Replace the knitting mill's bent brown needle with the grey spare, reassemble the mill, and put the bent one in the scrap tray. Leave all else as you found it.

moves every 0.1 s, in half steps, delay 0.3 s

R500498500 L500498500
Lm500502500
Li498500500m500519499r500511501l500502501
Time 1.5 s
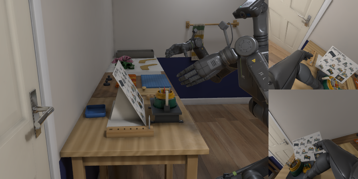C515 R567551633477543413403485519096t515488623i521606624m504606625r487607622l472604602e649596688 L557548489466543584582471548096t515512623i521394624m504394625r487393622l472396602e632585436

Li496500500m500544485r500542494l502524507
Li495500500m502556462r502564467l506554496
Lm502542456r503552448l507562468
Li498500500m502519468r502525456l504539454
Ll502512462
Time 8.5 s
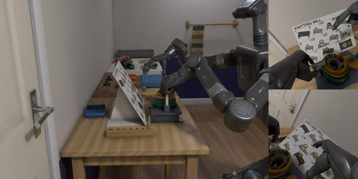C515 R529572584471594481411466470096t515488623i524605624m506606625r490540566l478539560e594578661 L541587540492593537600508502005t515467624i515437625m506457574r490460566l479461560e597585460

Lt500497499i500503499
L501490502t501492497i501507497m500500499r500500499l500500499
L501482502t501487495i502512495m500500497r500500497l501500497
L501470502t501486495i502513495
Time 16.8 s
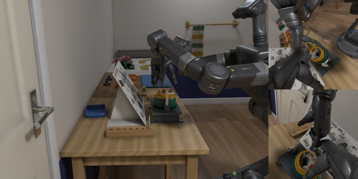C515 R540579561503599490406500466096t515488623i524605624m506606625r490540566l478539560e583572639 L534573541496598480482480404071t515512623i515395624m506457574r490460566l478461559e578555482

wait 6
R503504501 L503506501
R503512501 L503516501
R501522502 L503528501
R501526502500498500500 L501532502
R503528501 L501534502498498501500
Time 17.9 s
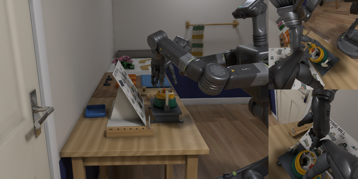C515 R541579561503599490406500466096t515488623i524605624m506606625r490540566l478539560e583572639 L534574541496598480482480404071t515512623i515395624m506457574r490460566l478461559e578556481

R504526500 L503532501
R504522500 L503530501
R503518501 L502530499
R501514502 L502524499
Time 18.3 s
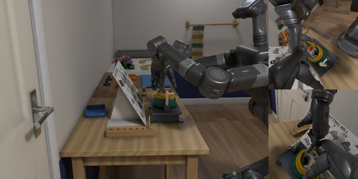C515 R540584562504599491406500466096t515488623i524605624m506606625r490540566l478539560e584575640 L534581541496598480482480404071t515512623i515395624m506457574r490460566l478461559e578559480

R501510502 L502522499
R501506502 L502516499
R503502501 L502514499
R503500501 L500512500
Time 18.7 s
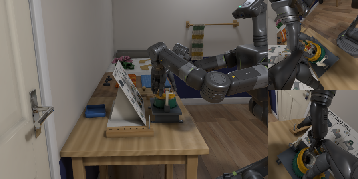C515 R541588562504599490406500466096t515488623i524605624m506606625r490540566l478539560e585578641 L534587541496598479483479404071t515512623i515395624m506457574r490460566l478461559e579563479

Re500506496 L499514498
L499516498
L500516500
hold
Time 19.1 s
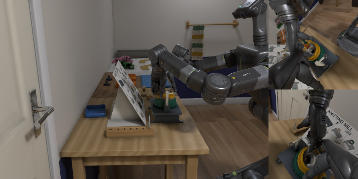C515 R541589562504599490406500466096t515488623i524605624m506606625r490540566l478539560e586578641 L534589541496598481483480404071t515512623i515394623m506457574r490460566l478461559e580565478

Li500501500
Li500501500
hold
Li500502500
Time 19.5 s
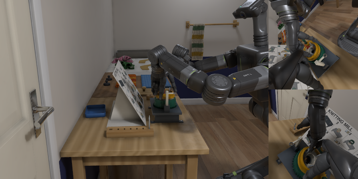C515 R541590562504599491406500466096t515488623i524605624m506606625r490540566l478539560e586579641 L534589541496598483482482403072t515512623i515394623m506457574r490460566l478461559e580565478

Li500503501
Li500505502
R501498502 Li500507502
Li500509503
Li500510503
Li500511503
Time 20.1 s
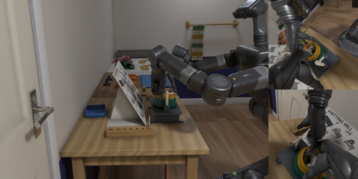C515 R541590562504599490406500466096t515488623i524605624m506606625r490540566l478539560e586579641 L534590541496598483482483403071t515512623i516394623m506457574r490460566l478461559e580565478

Li500511503
Li500511503
Li500512503
Rt500503501i500494501m500497500
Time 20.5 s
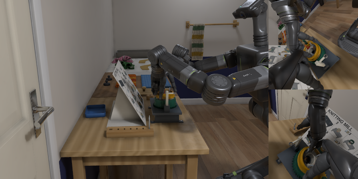C515 R541590562504599490406500466096t515488623i524605624m506606625r490540566l478539560e586579641 L534589542496599483482483403070t515512623i516397624m506457574r490460566l478461559e580565478

Rt500505501i500492501m500495500
R500498500i500493501m500495500
Rt500504501i500495500m500495500
Rt500506500i500495500m500495500
Rm500495500 Li500510502
Ri500501500m500495500
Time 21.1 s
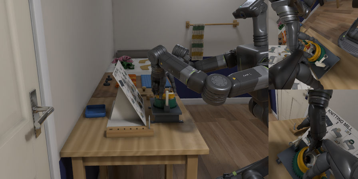C515 R541590562504599490406500466092t515493624i524597626m506601625r490540566l478539560e586579641 L534589542496599483482483403070t515512623i515398625m506457574r490460566l478461559e580565478

Rt500504500m500495500
Rt499500500m500495500
Rt500503500i500498500m500499500 Li499511502
Rt500519501i499490501m500491500r500500498l501500498
Rt502535498i499482501m500483499r500500497l501500497
Rt502544495i499478501m500477498
Rr500500497l501500497
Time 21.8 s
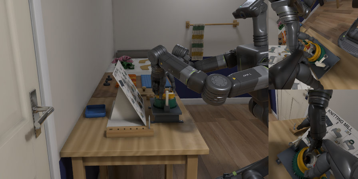C515 R541590562503599490406500466083t515499624i524596625m506596625r490540566l478539560e586579641 L534589542496599483482483403070t515512623i515397624m506457574r490460566l478461559e580565478

Ri498478500m500476497r500500497
R500496500l501500498 Li500511503
R500494500m500475497r500500497l500500498
R500490500
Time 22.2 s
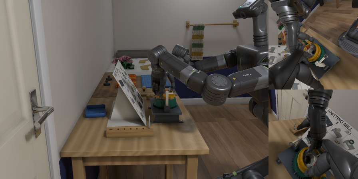C515 R541589562503599490406500466079t515501625i524594626m506597625r490540562l479539556e586579641 L534589542496599483482483403070t515512623i515397624m506457574r490460566l478461559e580565478

R501484502r500501497l500500498
R501480502501500502500
R501476502
R503478501m500476497r500501498l500501499
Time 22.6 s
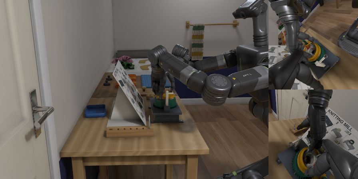C515 R541589562504599491406500466079t515501625i524594626m506596626r490540559l479539554e586579641 L534589542496599483482483403070t515512623i515397625m506457574r490460566l478461559e580565478

R501490502 Li500511502
R501492502
R501492502r499501499l500501499
hold
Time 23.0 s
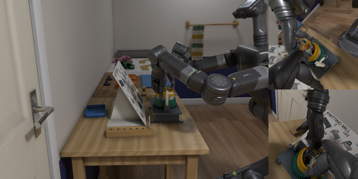C515 R541586562503600491406500466079t515501625i524594626m506596626r490541557l479540552e585577640 L534589542496598483482483403070t515512623i515397625m506457574r490460566l478461559e580565478

hold
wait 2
L501490497496500500500t500499500i500513503
L503468501498500501500t500493501i500506502
R503494501 L503458501500500500500t500488501i500502500
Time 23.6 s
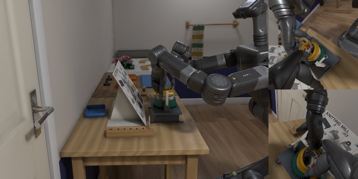C515 R541585562503600491406500466079t515501625i524594626m506596626r490542556l478541551e585576640 L534589542496599483482483403070t515512623i515398624m506457574r490460566l478461559e580565478

L504458500t500485501i500499500
R505494502 L504456500t500487500i500499500
R503492501 L503448501t500488500e496466506
R501484502 L500442500t500487500
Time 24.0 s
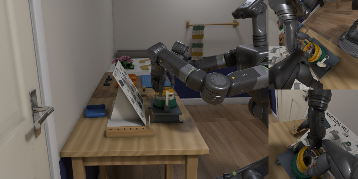C515 R540585561503600491406500466078t515502625i524594626m506595626r490542556l478541551e585576640 L534585542497599484482483403061t515506624i515401626m506457574r490460566l478461559e579563479

R503474501 L501442497t500487500i500499500
R503464501 L503442497501502502500t500488500
R501458502 L504444494t500490500i500498499
R498460510499500503500e497484497 L507454497505504502500t500492500
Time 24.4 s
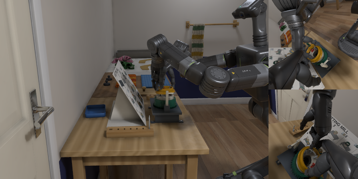C515 R540583562503600491406500466078t515502625i524594626m505595626r490542556l478541551e584575640 L534576542497599483482483403046t515490624i515400626m506457574r490460566l478461559e578557480

R491464524499500507500 L512466502508506503500t500493500
R478476555496500515500 L516482506511508506500t500502500i500498500
R466486582492502523500 L523494512515510509500t500500499i500503501m500500499r500500499
R458494601490502528500 L529506516517512510500t500502500i500498499m500499500r500499500
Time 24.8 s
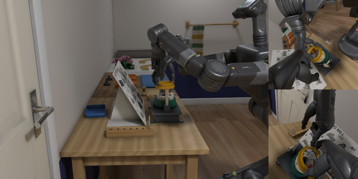C515 R540576562503600491406499466078t515502625i524594626m505595626r490542556l478541551e583570639 L534565541496599485481484403032t515476624i515401626m506457574r490460566l478461559e578552482

R455496604491502530500e549536583 L532512519518514512500t500497500i500504499
R459496598492502527500e549536573 L532516519518514512500t500495500i500507499m500500501r500500501
R466496582492500523500 L532516519518514512500t500499500
R475496559494500518500 L532518519519514514500t500499500i500509499
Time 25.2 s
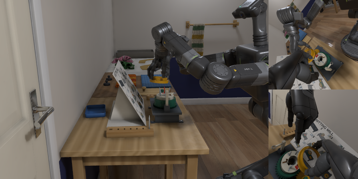C515 R533573576489598486407485467078t515502625i524594626m505595626r490542556l478541551e588573652 L538564543489599495475492404030t515475624i515403626m506457574r490460565l478461559e579555478

R485498537497500512500 L532518519519516514500t500499500i500512500
R494498516 L529518518516514513500t500499500i500513500
L529520516516514513500t500498500i500513500
L523520514514512512500i500512500
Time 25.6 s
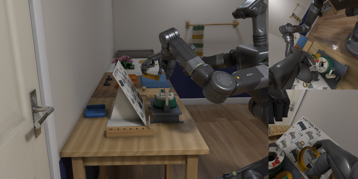C515 R525572593473594481411468468078t515502625i524594626m505595626r490542556l478541551e597578664 L544567548480598509465502406024t515473624i515411625m506456575r490460566l478461559e582563473

R504498498 L519522514513510510500t500498500i500512500
L513524514509506507500t500500499i500501500
L510526513507504506500t500492498i500505498m500500498r500500498l501500499
L506524508504504505500t500499500i500504500m500499500r499500500l501500500e508514494
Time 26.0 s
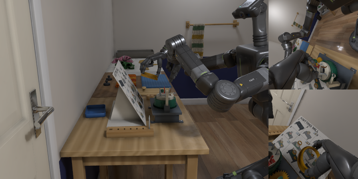C515 R524572595471594481411466469078t515502625i524594626m505595626r490542556l478541551e598579666 L549571552473594522456508411014t515471624i515427625m506457574r490460566l478461559e585570470

L501522506i500505499m500500499
L500520504t501497499i501507499m500500498r500499498l500499499
L500518504t500502501i500500501m500500501r501500500l500500501
L499510503t500500501i500499500m500500501
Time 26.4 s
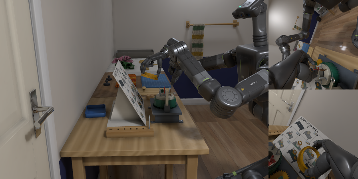C515 R524572595471594481411466469078t515502625i524594626m505595626r490542556l478541551e598579666 L550576554470591528452511413006t515466623i516434624m506456573r490460565l479461559e587575469

Rt501542494i497477500m501478497r500501500l500501500 L499504503t500496499i500504499m500500499r500500499l500500499
Lt500499500i499501500m500500501r500500501l501500500
L502500499t500502500m500500501l501500500
Ll500500501
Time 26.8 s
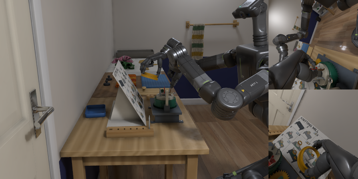C515 R524572595471594481411466469078t515502625i524594626m505595626r490542556l478541551e598579666 L550580555470591528452511413007t515468624i516436625m506456574r491460565l479461559e587577469

hold
hold
hold
hold
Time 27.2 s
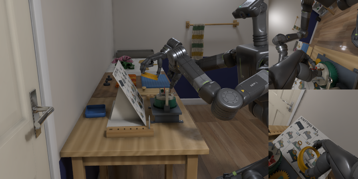C515 R524572595471594481411466469078t514502625i524594626m505595625r490543556l478542551e598579666 L549580555470591528452511413006t515468624i515437625m506457574r491460566l479461559e587577469

R501498497
hold
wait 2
L501506502
L498514505
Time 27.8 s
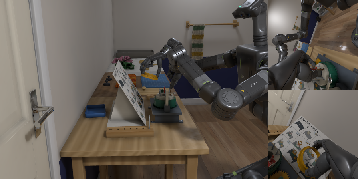C515 R524572595471594481411466469078t514502625i524594626m505595625r490543556l478542551e598579666 L549580555470591528452511413007t515469624i515437625m506456574r491460566l479461560e587577469

L495526509501500502500
Rt503542494 L493530509501498502500
L493530509
L496524506
L497514503
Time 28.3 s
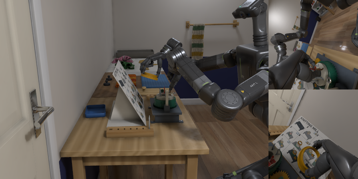C515 R524572595471594481411466469078t514502625i524594626m505595625r490543556l478542551e598579666 L549583556470591528452511413007t515469624i515437625m506456574r491460566l479461560e588579469

L499506503
hold
hold
hold
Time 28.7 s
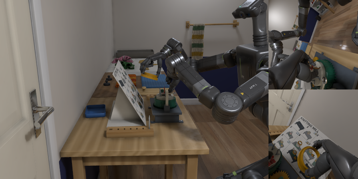C515 R524572595471594481411466469078t514502625i524594626m505595625r490543556l478542551e598579666 L547589558469591528453511413007t515469624i515437625m506456574r491460566l479461560e588581470

L502500499t500496500i501504500
L502500499501500502500
Lt500496500i501505500
Lt500496500i500505500
Lt500496500i500504500
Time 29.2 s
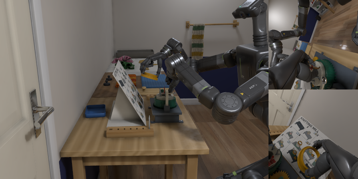C515 R524572595471594481411466469078t514502625i524594626m505595625r490543556l478542551e598579666 L547589558469591528453511413005t515468624i516439625m506456574r491460566l479461560e588582470

Li500505500
Lt500496500i501505500
Lt500496500i501505500
Lt500497499i501504499r499500499
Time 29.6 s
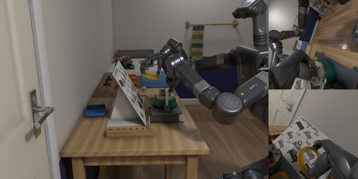C515 R524572595471594481411466469078t514502625i524594626m505595625r490543556l478542551e598579666 L547589558468591528453511413000t515463624i516444626m506456574r491460566l479461560e589582470

Lt501493497i501508496m500500497r499500498l500500498
Lt501489496i501511495r500500497l501500497
Lt501489496m500500497r500500497
L503496501t501488496i502510496m500500497r500500497l501499497
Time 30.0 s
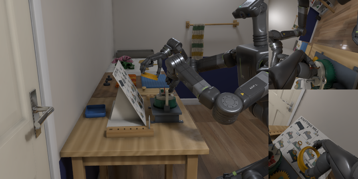C515 R524572595471594481411466469078t514502625i524594626m505595625r490543556l478542551e598579666 L547589558468591528453511413000t515462625i517446626m506456574r490460566l479461560e589582470

Rt504542494 L503492501m500500497r500500497
L502488499m500500497r500500497l500500498
L502486499m500500497r500500497l500500498
L502488499
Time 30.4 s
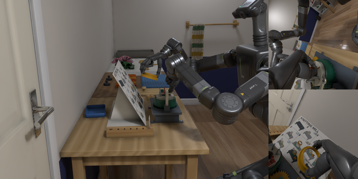C515 R524572595471594481411466469078t514502625i524594626m505595625r490543556l478542551e598579666 L547589558468591528453511413000t515461624i516447625m506456570r490460562l479460556e588582470

L503490501t502489496m500500497r500499497l500499498
hold
Lm500500497l500499498
hold
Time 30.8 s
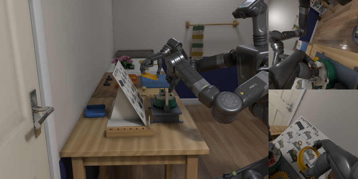C515 R524572595471594481411466469078t516502625i524594626m505594625r490543556l478542551e598579666 L547587558468591528453511413000t515461624i517446625m506456567r490460559l479460554e588581470

Lt502490497m500499498r500499499l500499499
hold
L502490499
Rt501542494m502478497 L502478499r499499499
L502462499
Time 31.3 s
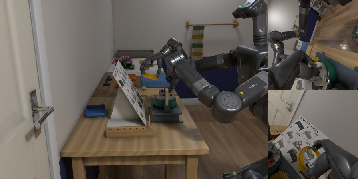C515 R524572595471594481411466469078t516502625i524594626m505594625r490543556l478542551e598579666 L547587558468591528453511413000t515460624i517446625m506456564r490459557l478459551e588581470

L502448499
L502436499
L504430498
L508436488500492496500
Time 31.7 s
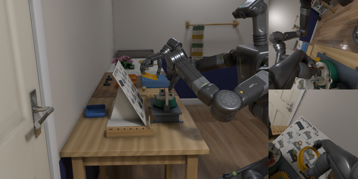C515 R524572595471594481411466469078t515502625i524594626m506595625r490543556l478542551e598579666 L547583558468591528453511413000t516461624i517446625m506455563r490458556l478458551e587579471

L515446474500478489500
R504498498 L518456462500468485500
L516462456500464485500
L509468455498464486500e518472460
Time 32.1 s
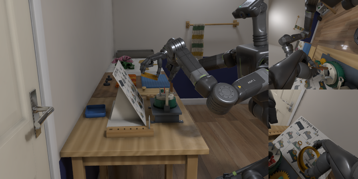C515 R524572595471594481411466469078t515501625i524594626m507595625r490543556l478542551e598579666 L547571557469591528454511412000t516461624i517446625m506455563r490458556l478458551e584572472

L501472456496462485500
L493478459494462485500
L486484462494462487500
L477490462493462490500
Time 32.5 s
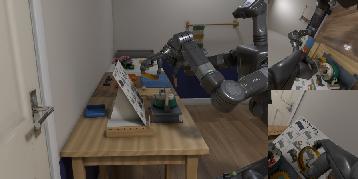C515 R524572595471594481411466469078t515501625i524594626m507595625r490543556l478542551e598579666 L550563549472594520477514404000t516461624i517446625m506455563r490458556l478458551e587567465

L471494462492462491500
L467498464488462492500
L464502467489460494500
L465504469489460496500
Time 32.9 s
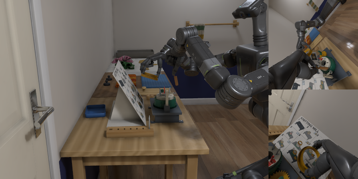C515 R524572595471594481411466469078t515501625i524594626m507595625r490543556l478542551e598579666 L547560540478597510505511401000t516461624i517446625m506455563r490458556l478458551e589562460

L468506470488460498500
L470508471489460500500
L474508474491462504500
L478510475492462506500
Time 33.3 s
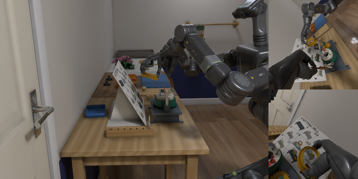C515 R524572595471594481411466469078t515501625i524594626m507595625r490543556l478542551e598579666 L540561533482598497533503405000t516461624i517446625m506455563r490458556l478458551e590559459

L481512476492462506500
L483512477492460508500t502489496r500499500
L484514478493460509500
L483514481493460509500
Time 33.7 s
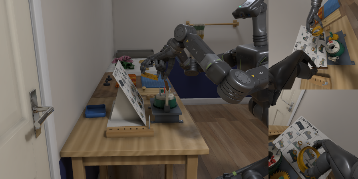C515 R524572595471594481411466469078t515501625i524594626m507595625r490543556l478542551e598579666 L534563526483598486557498418000t516461624i517446625m506455563r490458556l478458551e590557458

L481518480493462509500
L473520479494462511500
L466526476494460511500
L457528475494460511500
